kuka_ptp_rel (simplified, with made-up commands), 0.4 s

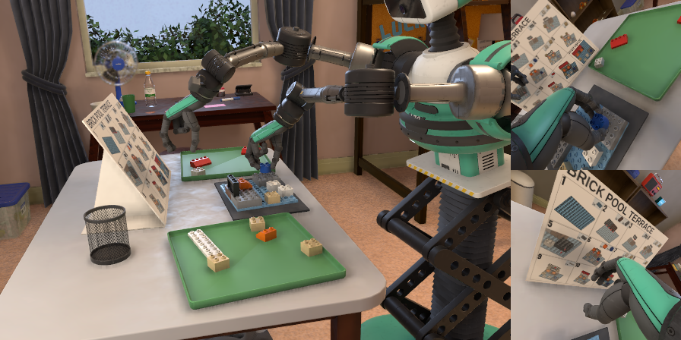R joints 122 30 -110 76 71 -78 82, 684 -191 161, 0 -1 -100, 83 -56 1, 44, tips 15 18 124, 24 76 125, 6 76 125, -10 40 66, -21 39 59. L joints 106 -11 -99 83 58 -67 75, 449 -252 67, 0 0 -100, -87 49 0, 24, tips 15 -27 124, 25 -65 125, 6 -66 125, -10 -43 56, -22 -42 51. Torso joints 171. Base. Camera 830 967 459, -26 -92 -30, -96 29 -4

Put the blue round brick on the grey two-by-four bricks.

R: PTP_REL {A1 -0.02, A2 0.07, A3 -0.02, A4 0.10, A5 -0.03, A6 0.03, A7 0.05}
R: GRIP(43.4)
L: PTP_REL {A1 -0.66, A2 -0.14, A3 -0.03, A4 0.31, A5 -0.88, A6 -0.64, A7 0.95}
L: GRIP(8.7)
L: SET_thumb({thumb_x 0.7, thumb_y 0.9, thumb_z 0.9})
L: SET_index({index_x 0.0, index_y -1.2, index_z 0.3})
